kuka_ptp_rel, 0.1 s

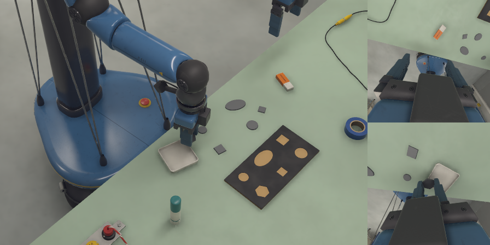R joints 1 21 71 0 -93 -16, 565 -222 55, 0 0 -100, 26 -97 0, 29. L joints -6 27 85 0 -112 6, 583 163 181, 0 0 -100, 0 -100 0, 94. Torso joints 762. Camera 1101 -972 1295, -36 49 -79, 79 62 2

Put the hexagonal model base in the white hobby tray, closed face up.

R: PTP_REL {A1 1.28, A2 0.02, A3 -0.83, A4 -0.01, A5 0.81, A6 -1.28}
R: GRIP(22.6)
